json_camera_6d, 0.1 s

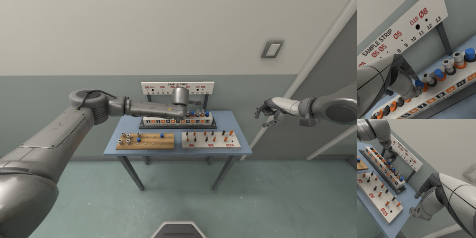R 356 5 519, -7 57 82, -34 -78 52, 17, tips 15 28 134, 17 73 135, 7 47 80, -11 44 72. L 26 -50 769, 0 65 76, 0 76 -65, 7, tips 16 -33 134, 17 -64 135, 7 -48 68, -11 -47 60. Base. Head 0 43. Camera 593, 0 -72 -69
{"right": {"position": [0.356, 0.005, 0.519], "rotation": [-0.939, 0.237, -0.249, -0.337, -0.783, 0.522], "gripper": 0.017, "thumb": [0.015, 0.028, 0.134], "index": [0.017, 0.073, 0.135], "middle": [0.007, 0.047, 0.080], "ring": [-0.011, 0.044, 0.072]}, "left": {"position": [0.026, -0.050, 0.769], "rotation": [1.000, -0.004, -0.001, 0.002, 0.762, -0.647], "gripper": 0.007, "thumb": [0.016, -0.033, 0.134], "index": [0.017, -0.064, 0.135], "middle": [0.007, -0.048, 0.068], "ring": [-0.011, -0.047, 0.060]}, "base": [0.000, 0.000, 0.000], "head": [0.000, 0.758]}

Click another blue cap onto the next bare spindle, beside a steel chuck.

{"right": {"position": [0.357, 0.005, 0.519], "rotation": [-0.939, 0.238, -0.248, -0.337, -0.783, 0.523], "gripper": 0.017, "thumb": [0.015, 0.028, 0.134], "index": [0.016, 0.074, 0.135], "middle": [0.006, 0.047, 0.080], "ring": [-0.011, 0.044, 0.072]}, "left": {"position": [0.026, -0.049, 0.770], "rotation": [1.000, -0.004, -0.001, 0.002, 0.757, -0.654], "gripper": 0.000, "thumb": [0.016, -0.046, 0.130], "index": [0.019, -0.052, 0.131], "middle": [0.007, -0.048, 0.068], "ring": [-0.011, -0.046, 0.061]}, "base": [0.000, 0.000, -0.001], "head": [-0.001, 0.756]}
